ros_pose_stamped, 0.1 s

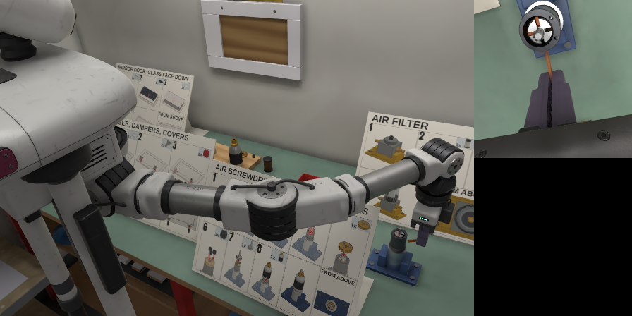R 676 -524 945, 0 0 -100, 99 11 0, 2. Base. Camera -69 -676 1638, 61 58 -55, 65 -76 -9
pose: {position: {x: 0.6761, y: -0.5239, z: 0.9451}, orientation: {x: 0.669, y: 0.744, z: -0.001, w: 0.000}}
gripper: {position: 0.0015}
base: {forward: 0.0000, left: 0.0000, turn_left: 0.000}

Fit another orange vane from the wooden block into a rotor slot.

pose: {position: {x: 0.6766, y: -0.5231, z: 0.9445}, orientation: {x: 0.669, y: 0.744, z: -0.001, w: 0.000}}
gripper: {position: 0.0000}
base: {forward: -0.0001, left: 0.0000, turn_left: 0.000}
